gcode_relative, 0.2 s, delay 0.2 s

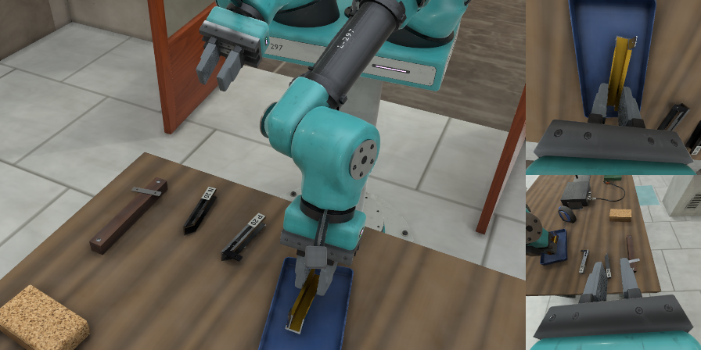R 678 -63 198, 89 -8 -45, -2 -99 14, 24. L 866 171 40, 26 -1 -96, -1 -100 0, 19. Camera 1355 298 625, -72 -30 -63, -38 92 0

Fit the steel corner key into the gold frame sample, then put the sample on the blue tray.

T2 G91 G1 X0.0 Y-0.3 Z-5.2 A0.0 B0.0 C0.0 S0.0
